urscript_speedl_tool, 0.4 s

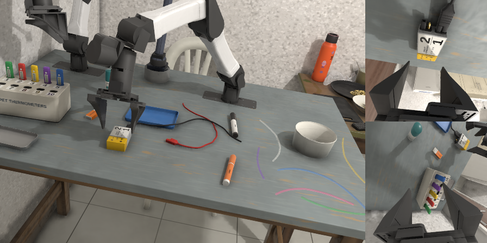R -327 356 1044, 22 90 -37, 44 -43 -79, 75. L -111 488 773, -4 87 -49, 99 -2 -12, 75. Camera 550, 6 50 86, 99 -12 0

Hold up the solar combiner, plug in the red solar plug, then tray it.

speedl(in_tool([0.001, -0.002, 0.000, 0.00, 0.01, -0.04]), a=5) # right
rq_move(0) # right
speedl(in_tool([0.009, 0.009, 0.001, -0.05, 0.03, -0.01]), a=5) # left
rq_move(0) # left
